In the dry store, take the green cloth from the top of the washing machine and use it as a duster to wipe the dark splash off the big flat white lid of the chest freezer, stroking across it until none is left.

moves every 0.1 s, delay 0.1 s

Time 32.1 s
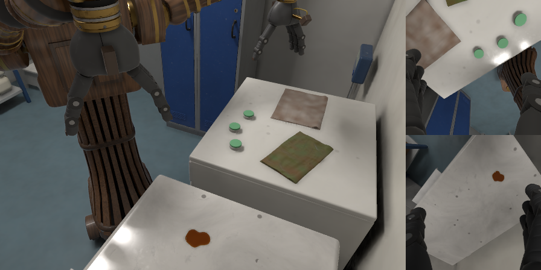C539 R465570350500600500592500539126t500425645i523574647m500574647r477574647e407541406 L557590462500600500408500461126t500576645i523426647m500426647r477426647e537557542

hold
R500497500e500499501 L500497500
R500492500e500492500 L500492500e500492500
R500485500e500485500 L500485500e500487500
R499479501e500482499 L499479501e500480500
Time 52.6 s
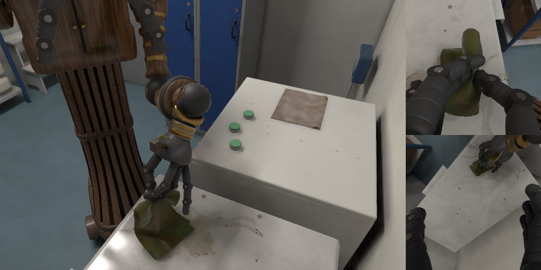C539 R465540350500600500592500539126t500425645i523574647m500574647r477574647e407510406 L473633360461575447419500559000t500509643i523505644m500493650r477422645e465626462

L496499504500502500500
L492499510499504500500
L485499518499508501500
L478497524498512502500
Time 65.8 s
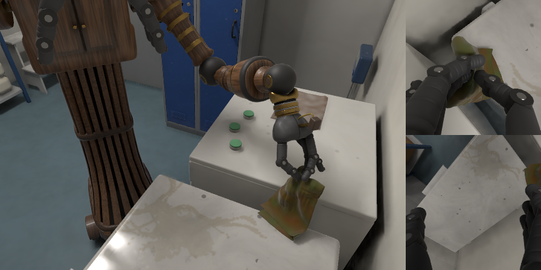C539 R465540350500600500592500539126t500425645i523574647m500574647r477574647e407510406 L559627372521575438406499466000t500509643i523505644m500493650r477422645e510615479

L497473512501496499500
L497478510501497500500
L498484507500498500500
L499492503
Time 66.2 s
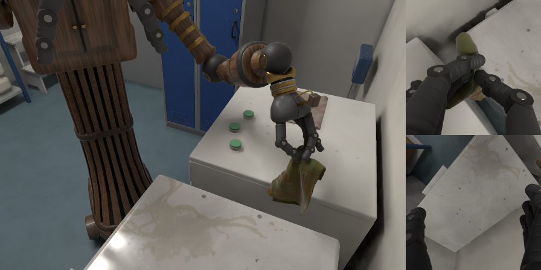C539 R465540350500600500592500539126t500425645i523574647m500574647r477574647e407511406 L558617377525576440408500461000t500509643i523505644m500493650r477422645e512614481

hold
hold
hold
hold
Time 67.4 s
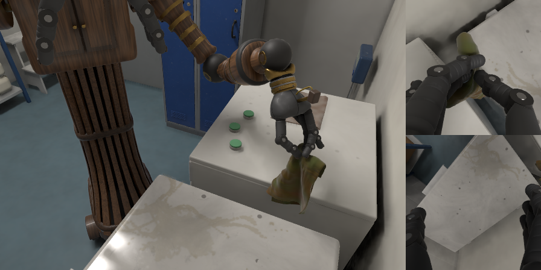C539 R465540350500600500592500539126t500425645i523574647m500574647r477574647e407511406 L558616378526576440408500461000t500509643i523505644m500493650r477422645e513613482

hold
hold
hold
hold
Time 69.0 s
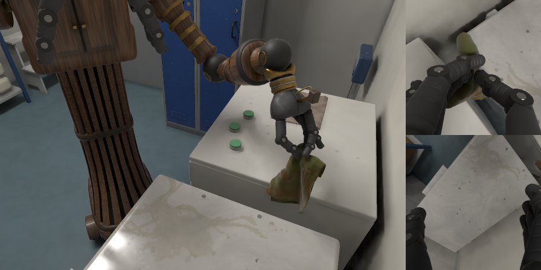C539 R465540350500600500592500539126t500425645i523574647m500574647r477574647e407511406 L558616378526576440408500461000t500509643i523505644m500493650r477422645e513613482

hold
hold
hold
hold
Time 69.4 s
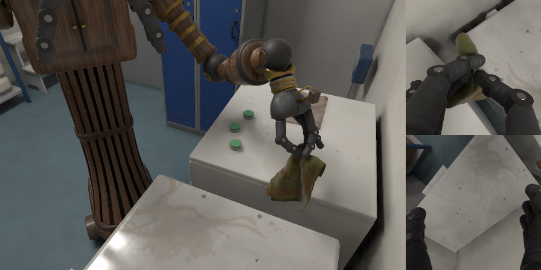C539 R465540350500600500592500539126t500425645i523574647m500574647r477574647e407511406 L558616378526576440408500461000t500509643i523505644m500493650r477422645e513613482

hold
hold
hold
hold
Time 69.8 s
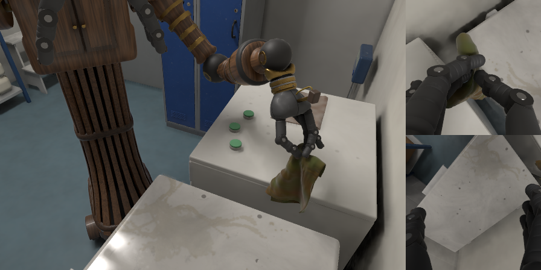C539 R465540350500600500592500539126t500425645i523574647m500574647r477574647e407511406 L558616378526576440408500461000t500509643i523505644m500493650r477422645e513613482

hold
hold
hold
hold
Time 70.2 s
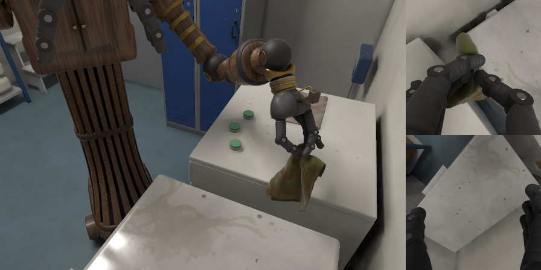C539 R465540350500600500592500539126t500425645i523574647m500574647r477574647e407511406 L558616378526576440408500461000t500509643i523505644m500493650r477422645e513613482

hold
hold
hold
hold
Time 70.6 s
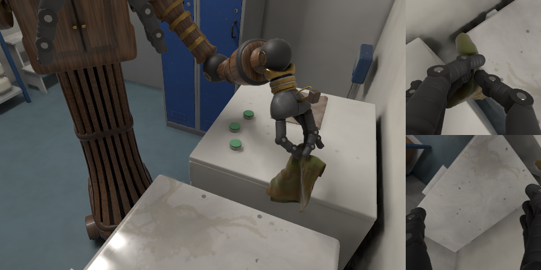C539 R465540350500600500592500539126t500425645i523574647m500574647r477574647e407511406 L558616378526576440408500461000t500509643i523505644m500493650r477422645e513613482

L501498506501499499500
L503496512501497499500
L506494523502495498500
L508493533503493497500
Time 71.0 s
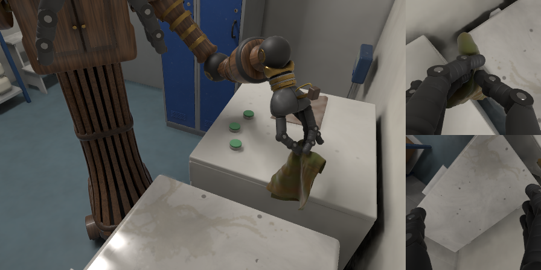C539 R465540349500600500592500539126t500425645i523574647m500574647r477574647e407510406 L559615381528576441409502458000t500509643i523505644m500493650r477422645e514613483

L511496541504491496500
L512500545505489495500
L513507545505489495500
L513513543505490496500
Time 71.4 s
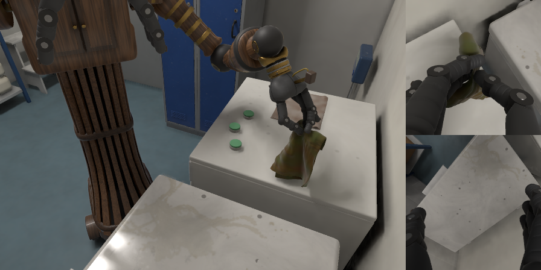C539 R465540350500600500592500539126t500425645i523574647m500574647r477574647e407510406 L564614400542577451417511446000t500509643i523505644m500493650r477422645e520612498

L514519537504492497500
L514523530503495498500
L514527523
L515529518
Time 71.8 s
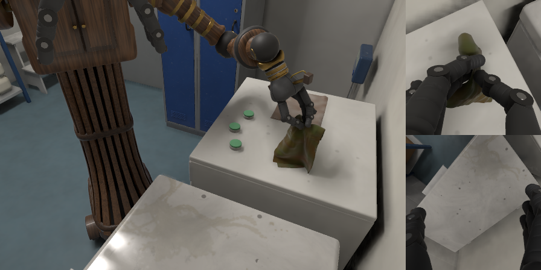C539 R465540350500600500592500539126t500425645i523574647m500574647r477574647e407510406 L571623415549577460423517438000t500509643i523505644m500493650r477422645e525606516

L515530516500499500500
L515531514
L515531514
L514531514
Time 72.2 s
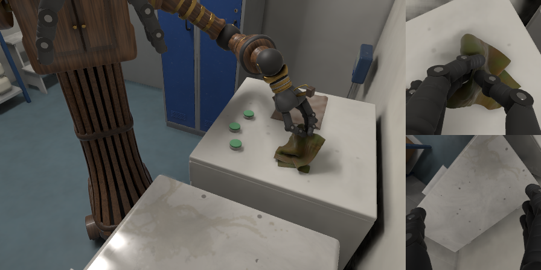C539 R465540350500600500592500539126t500425645i523574647m500574647r477574647e407511406 L578637422550577461424517438000t500509643i523505644m500493650r477422645e526603526

L514530514
L513528513
L509521509
L506513506
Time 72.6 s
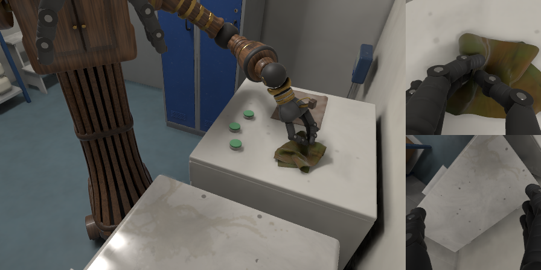C539 R465540350500600500592500539126t500425645i523574647m500574647r477574647e407511406 L584650428550577461424517438000t500509643i523505644m500493650r477422645e524603531

L503505503
hold
hold
hold
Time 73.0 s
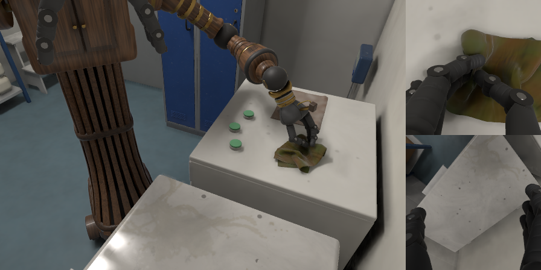C539 R465540350500600500592500539126t500425645i523574647m500574647r477574647e407510406 L585653429550577461424517438000t500509643i523505644m500493650r477422645e524604531

hold
L499499500
hold
hold
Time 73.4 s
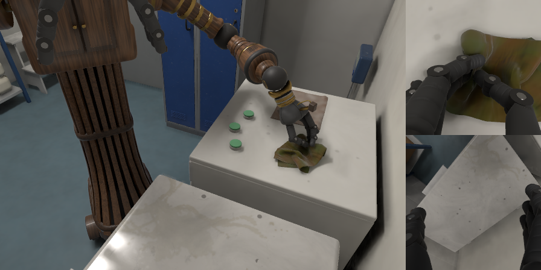C539 R465540350500600500592500539126t500425645i523574647m500574647r477574647e407510406 L585652429550577461424517438000t500509643i523505644m500493650r477422645e524604531

L500499500i500499500m500512494
L500498500t500504501i500490502m500502497r500494497
Lt500518502i500476503m500485498r500483490
Lt500527502i500464502m500477498r500482489
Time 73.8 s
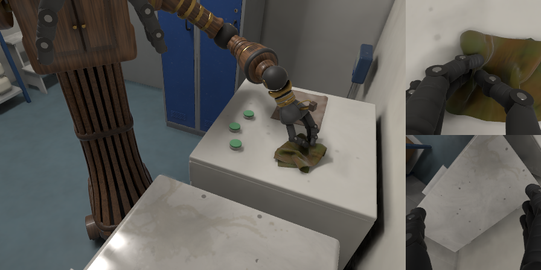C539 R465540350500600500592500539126t500425645i523574647m500574647r477574647e407510406 L585652429550577461424517438000t500511643i523501645m500493649r477420644e524604531

L500498500t500525501i500471501m500478499
Li500478500m500480499r500488491
L499496501
L498493501r500494495
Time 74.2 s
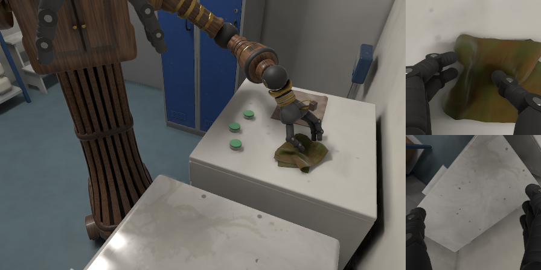C539 R465540350500600500592500539126t500425645i523574647m500574647r477574647e407510406 L585651429550577461424517438049t500535645i523469647m500469647r477401632e524603531

L498487502t500501500
L498480502
L497474502
L496469503r500498498
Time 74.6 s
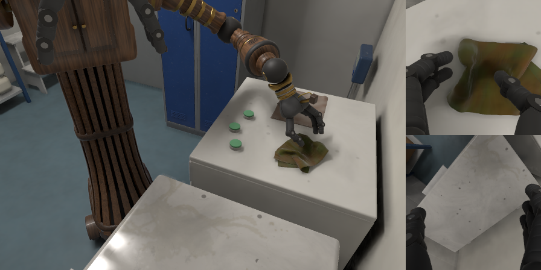C539 R465540350500600500592500539126t500425645i523574647m500574647r477574647e407510406 L584645429550577461424517437056t500537645i523465647m500464647r477399631e527599533

L496467503
L496468503
L497472503
L497478502
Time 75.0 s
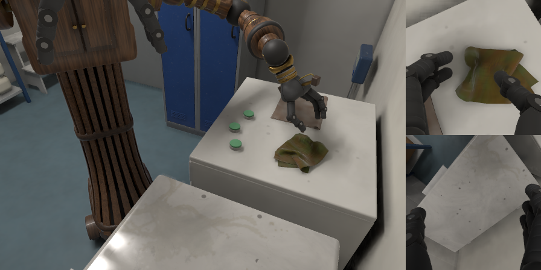C539 R465540350500600500592500539126t500425645i523574647m500574647r477574647e407510406 L583631431550577461424517437056t500537645i523465647m500464647r477399631e534583537

L498485501
L499491501
hold
hold
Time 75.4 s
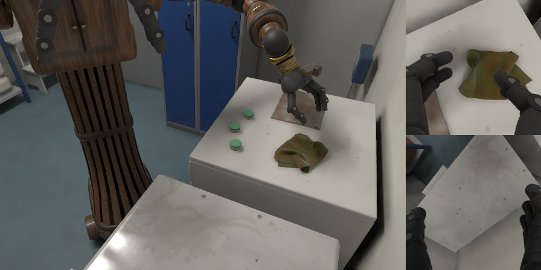C539 R465540350500600500592500539126t500425645i523574647m500574647r477574647e407510406 L582625431550577461424517438056t500537645i523465647m500464647r477399631e538571538

L500499500
hold
hold
hold
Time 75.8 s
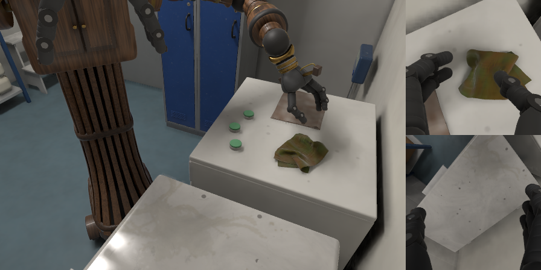C539 R465540350500600500592500539126t500425645i523574647m500574647r477574647e407510406 L582625431550577461424517438056t500537645i523465647m500464647r477399631e538570538

hold
hold
hold
hold
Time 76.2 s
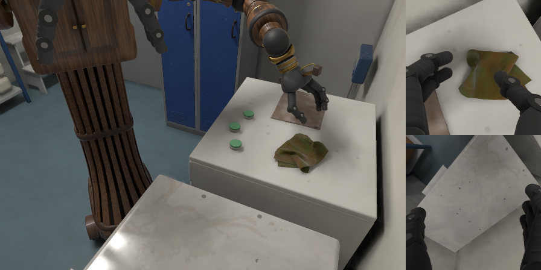C539 R465540350500600500592500539126t500425645i523574647m500574647r477574647e407510406 L582625431550577461424517438056t500537645i523465647m500464647r477399631e538570538

hold
hold
hold
hold
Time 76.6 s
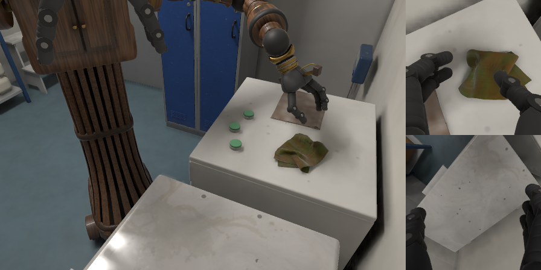C539 R465540350500600500592500539126t500425645i523574647m500574647r477574647e407510406 L582625431550577461424517438056t500537645i523465647m500464647r477399631e538570538

hold
hold
hold
hold
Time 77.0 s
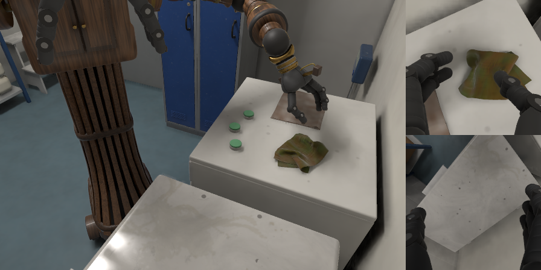C539 R465540350500600500592500539126t500425645i523574647m500574647r477574647e407510406 L582625431550577461424517438056t500537645i523465647m500464647r477399631e538570538

done
